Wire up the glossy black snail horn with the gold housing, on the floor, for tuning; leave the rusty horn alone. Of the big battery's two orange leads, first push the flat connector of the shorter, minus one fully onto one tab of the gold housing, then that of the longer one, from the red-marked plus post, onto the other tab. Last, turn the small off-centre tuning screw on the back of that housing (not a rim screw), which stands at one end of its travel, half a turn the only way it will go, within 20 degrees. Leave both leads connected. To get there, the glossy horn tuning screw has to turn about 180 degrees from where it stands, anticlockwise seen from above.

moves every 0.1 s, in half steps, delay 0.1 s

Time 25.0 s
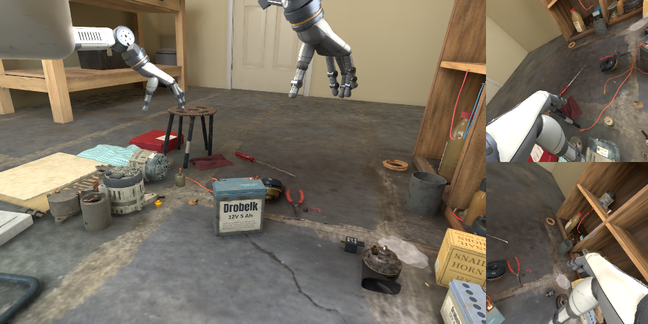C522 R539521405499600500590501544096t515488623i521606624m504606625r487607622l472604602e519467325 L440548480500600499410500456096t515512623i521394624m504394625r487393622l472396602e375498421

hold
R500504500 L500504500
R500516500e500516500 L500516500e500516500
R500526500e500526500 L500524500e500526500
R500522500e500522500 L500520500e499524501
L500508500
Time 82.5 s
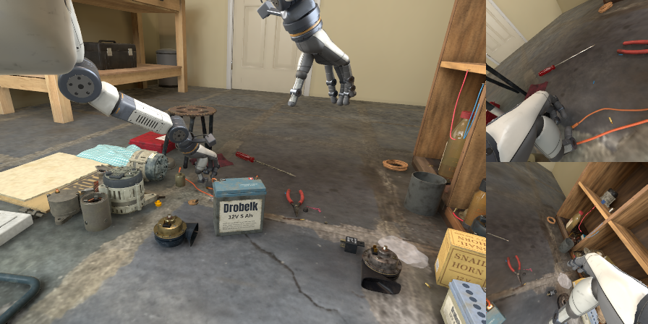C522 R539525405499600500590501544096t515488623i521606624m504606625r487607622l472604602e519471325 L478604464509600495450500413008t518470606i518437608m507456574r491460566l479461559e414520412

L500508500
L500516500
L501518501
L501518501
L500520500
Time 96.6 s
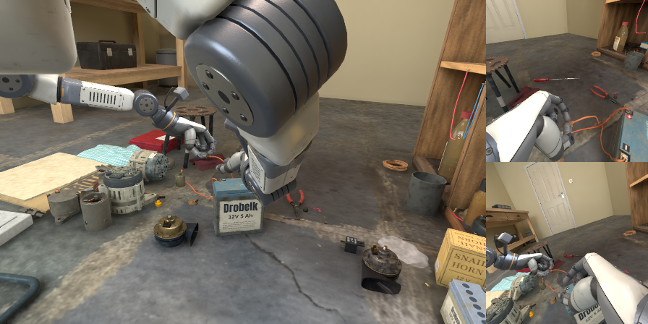C522 R492561399434547559556478580000t516536622i517555622m506543573r490540565l479539559e503502302 L479574438549584475455500411000t517463606i522447608m507455563r490457556l478458551e387516400

R489500508t499491502i498511503m500500501r500500501l500500501 L482486445490496481500
R489500508m500500501 L482488445492498483500
R489500508t499490503i498511503r500500502 L484488443492498483500
R489502508 L485486445490498481500
R489502508 L485488445490498481500
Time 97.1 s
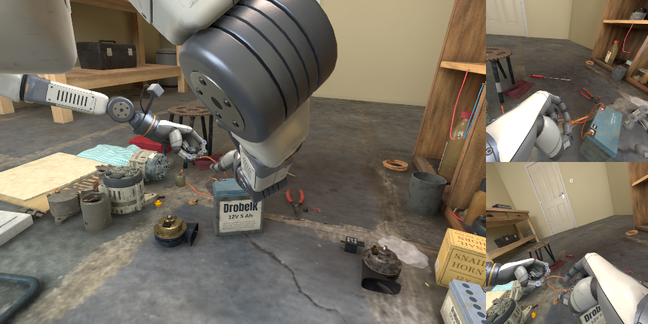C522 R489561402434547559556478580009t515530624i515563625m506544574r490540566l478539559e502503303 L475569423563572471458500409000t517463606i522447608m507455563r490457556l478458551e378512389

R489500508 L485488450492498483500
L489492469
L496498490
R500500500
hold
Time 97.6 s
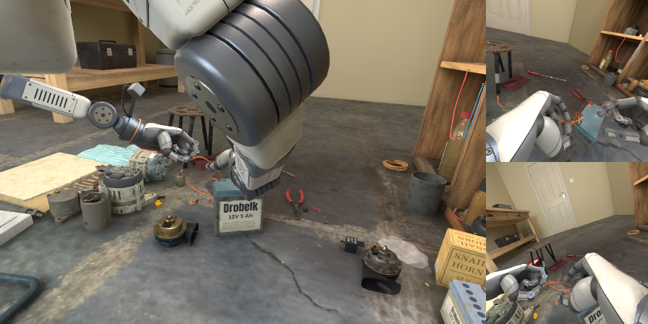C522 R487561403434547559556478580010t515529625i515564625m506544574r490540566l478539560e501504303 L472567414570565469459500409000t517463606i522447608m507455563r490457556l478458551e373507384

R497498503499500501500t500502500
R484488515497494508500t501509498i501493498m500500499r500500499l501500499
R471478528497488514500t500502500i500499500m499500500r500499500l501500500
R471488525498492510500t501511497i501491497m500500498r500500499l500500499
R477504519t500498501i500503501m500500501r500500501l500500501
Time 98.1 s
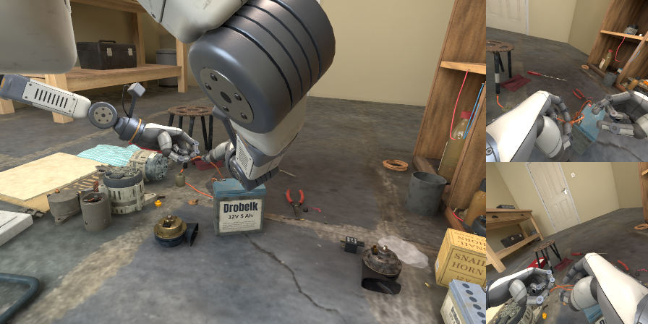C522 R482558407428543554552483583003t515534624i516561625m506544574r490540566l479539559e503503307 L473567414570565469459500409000t517463606i522447608m507455563r490457556l478458551e373508384

R481512515t500497501i500502501
R480510514i499505502m500500501
R480512514
R483510514
R490506507
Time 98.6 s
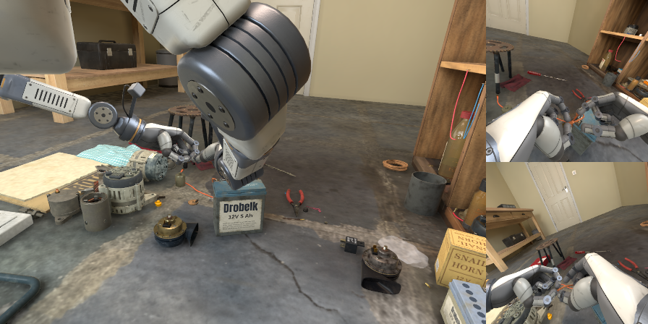C522 R477561411428543554553483583006t515532625i515562625m506544574r490540566l479539560e500505311 L473567415570565469459500409000t517463606i522447608m507455563r490457556l478458551e373508384

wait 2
R500500500
hold
R496504504
R493508507
R494506506
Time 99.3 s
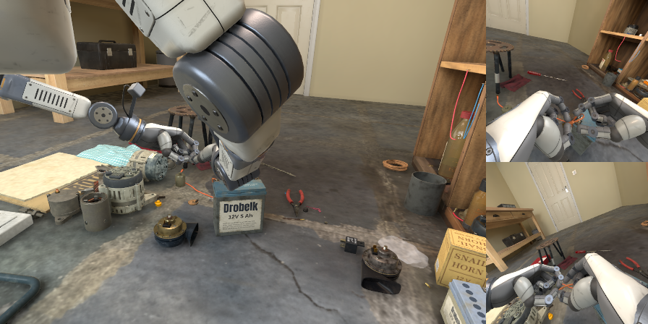C522 R476561412428543554553483583006t515532625i515562625m506544574r490540566l479539560e499507312 L473567415570565469459500409000t517463606i522447608m507455563r490457556l478458551e373508384

hold
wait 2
Rt500506500i501495500
hold
Rt500506500i501495500
Rt500506500i500495500
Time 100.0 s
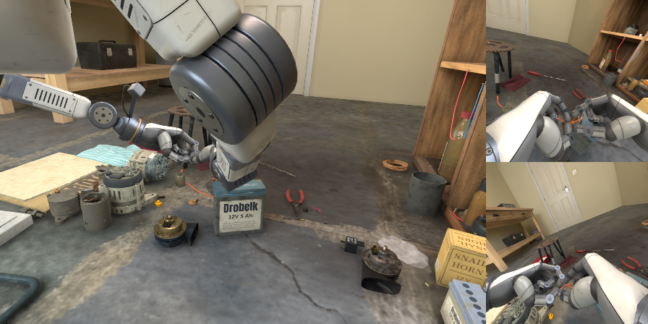C522 R475562412428543554553483583001t515535625i516559626m506544574r490540566l479539560e498507313 L473567415570565469459500409000t517463606i522447608m507455563r490457556l478458551e373508384

Rt500506500i500495500
Rt499501500i500494500
Rt500500499i501494499
Ri501493499
Rt500508498r500500499l500500499
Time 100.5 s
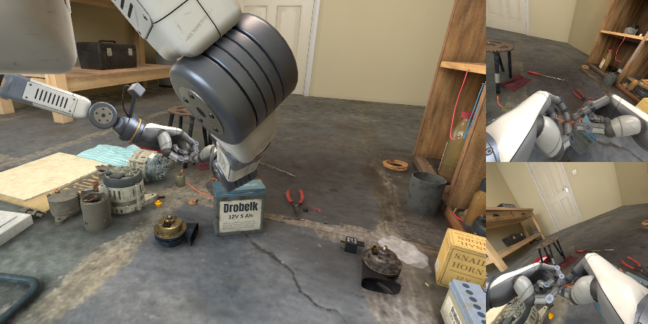C522 R475562412428543554553483583000t515538625i516554626m506544574r490540566l479539560e498507313 L472567415570565469459500409000t517463606i522447608m507455563r490457556l478458551e373508385

Rt500512497i501492497m500500498r500500498l500500498
Rm500500497r500500497l501500497
Rt500512496i501492497m500500497r500500497
Rt500513497i501491497m500500497r500500497l501501497
Rm500500497r500500497 Lt504494497i499508495
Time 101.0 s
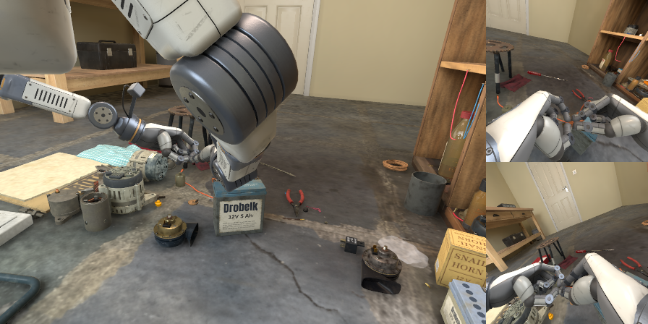C522 R475562412428543554553483583000t516538625i517551625m506544572r490540564l479539557e498507313 L472567415570565469459500409000t517463606i522447608m507455563r490457556l478458551e373507385

Rm500500497r500501498 Lt501498499i499503498
Ri502490497 Lt500501500i500499500
Lt499503500i500497500
Lt499505500i501495500
Rm500500501 Lt500511500i500487500m500501505r500500503l500500502
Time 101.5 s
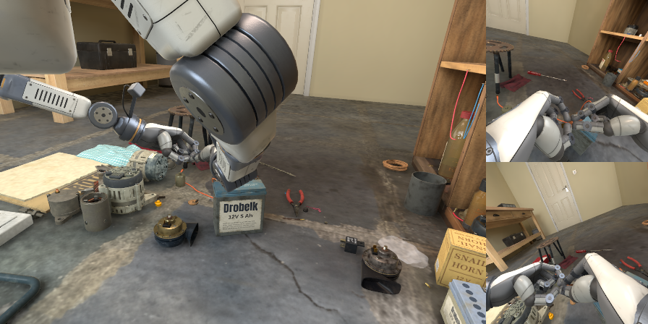C522 R475562412428543554552483583000t516541626i517553626m506544568r490541561l479540555e498507313 L473567415570565469459500409000t517464606i522446608m507455563r490457556l478458551e373508385

Lt500511501i498488500m500502507r500502506l500501503
Lt500509501i497493500m500502508r500501504l501503504
Lt500501501i496499500m499500506r500502505l501502505
Lt500496500m499499504r500501504l500500503
Lm500499503r500502503l500500503
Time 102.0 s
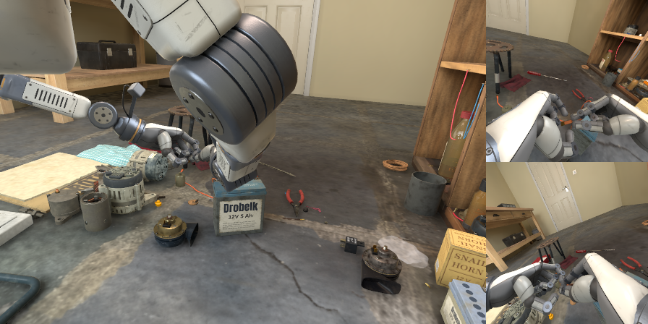C522 R475562412428543554553483583000t516541626i517553626m506544569r490541561l479540555e498507313 L473567414570565469459500409015t517476607i519434608m507457571r490458561l479461555e373508385

Lr500501503
Lm500500501r500500502
Ll500500501
L490494504
L477488511
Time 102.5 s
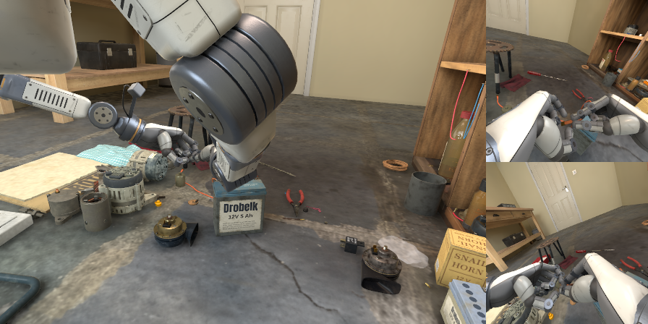C522 R475562412428543554553483583000t516541626i517553626m506544569r490541561l479540555e498507313 L472567415570565469459500409010t517471607i518435608m506456574r490460566l478461559e373508384

L470486512l501500501
L473484512499500499500
L483490508
hold
hold
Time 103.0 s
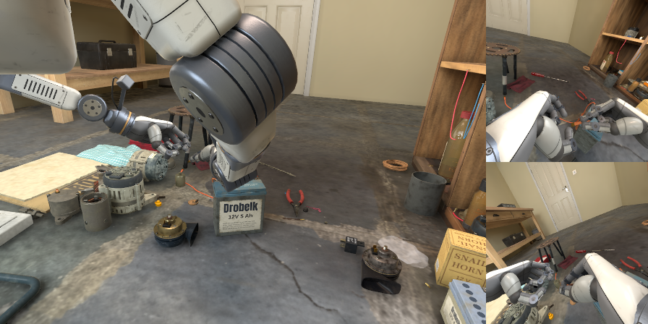C522 R475562412428543554553483583000t516541626i517553626m506544569r490541561l479540555e498507313 L466563417570564469459500409010t517471607i518435608m506456574r490460566l479461560e367503388

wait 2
Le496498510
hold
Le496498513
hold
Le497496511
